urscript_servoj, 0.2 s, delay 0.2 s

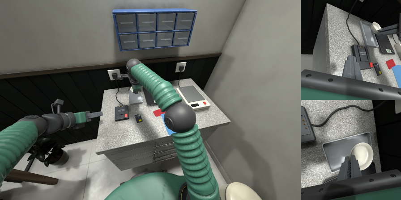R joints -11 35 9 55 -14 68 -69, 664 -52 854, 40 0 -92, 92 -1 40, 4. L joints 27 0 6 118 60 54 -68, 513 176 860, 57 -53 -63, -36 -85 40, 0. Torso joints 327. Base. Head -14 45. Camera 112 -19 1316, 68 -17 -71, -24 -97 0
servoj([-0.1983, 0.6159, 0.1653, 0.9631, -0.2407, 1.1784, -1.1972]) # right
rq_move(245) # right
servoj([0.4659, -0.0066, 0.0973, 2.0574, 1.0509, 0.9395, -1.1845]) # left
rq_move(255) # left
set_torso([0.327])
set_base([0.000, 0.000, 0.0000])
set_head([-0.2424, 0.7864])

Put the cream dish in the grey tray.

servoj([-0.2108, 0.5915, 0.1620, 1.0662, -0.2498, 1.1024, -1.1630]) # right
rq_move(255) # right
set_base([0.000, 0.000, -0.0001])
